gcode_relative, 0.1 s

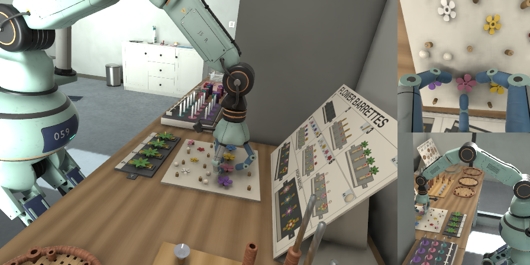R 587 -3 22, 1 0 -100, 37 93 0, 47, tips 0 -32 132, 28 16 133, -27 16 132. Base. Camera 626 -591 383, -19 89 -41, 97 25 8

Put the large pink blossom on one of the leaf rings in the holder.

G91 G1 X-0.1 Y0.1 Z-0.4 A0.0 B0.0 C0.0 S47.3
